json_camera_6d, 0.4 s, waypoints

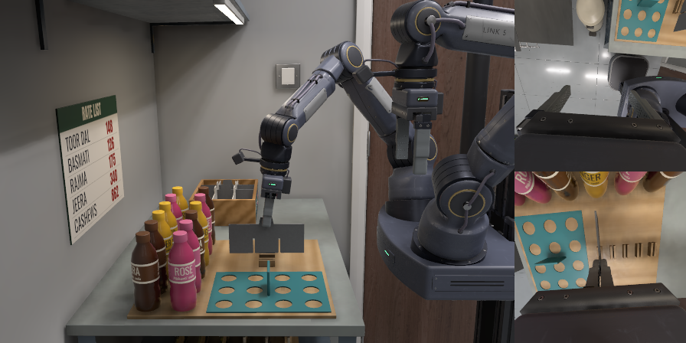R 23 119 1191, -12 97 23, 3 -23 97, 2. L 261 -21 841, 2 97 23, 5 -23 97, 110. Base. Camera 510, -2 -97 -23
{"right": {"position": [0.023, 0.119, 1.191], "rotation": [-0.992, -0.127, -0.003, 0.026, -0.225, 0.974], "gripper": 0.002}, "left": {"position": [0.261, -0.021, 0.841], "rotation": [-0.999, 0.010, 0.050, 0.046, -0.228, 0.973], "gripper": 0.110}, "base": [0.000, 0.000, 0.000]}

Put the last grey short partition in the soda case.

{"right": {"position": [0.018, 0.071, 1.232], "rotation": [-0.992, -0.126, -0.002, 0.027, -0.226, 0.974], "gripper": 0.000}, "left": {"position": [0.261, -0.021, 0.841], "rotation": [-0.999, 0.009, 0.049, 0.046, -0.227, 0.973], "gripper": 0.110}, "base": [0.000, 0.000, 0.000]}
